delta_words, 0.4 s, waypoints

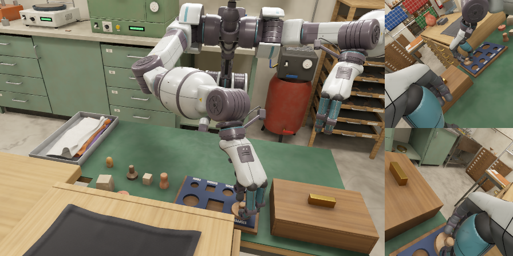R 147 521 488, 0 100 -1, 28 0 -96, 26, tips 21 35 153, 30 81 154, 5 82 155. L 391 388 678, 1 100 0, 47 0 88, 49, tips 21 -23 153, 30 -93 155, 6 -93 155. Camera 576, 1 53 85, 100 -3 0

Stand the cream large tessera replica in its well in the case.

R up 20 open 3t500498500i500502500m501502500 L left 1 open 1t500500500i500500500m500500500
